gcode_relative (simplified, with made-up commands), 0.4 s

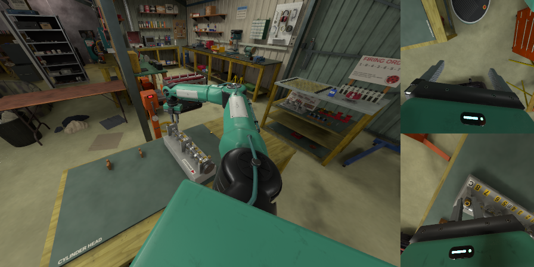R 548 -688 180, 0 0 -100, -98 -17 0, 22. L 378 296 574, -1 0 -100, -57 82 1, 110. Base. Head -66 38. Camera 90 -80 665, 32 -71 -62, -91 -41 0

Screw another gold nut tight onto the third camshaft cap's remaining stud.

T1 G91 G1 X-0.2 Y0.2 Z0.5 A0.2 B0.1 C47.5 S22.4
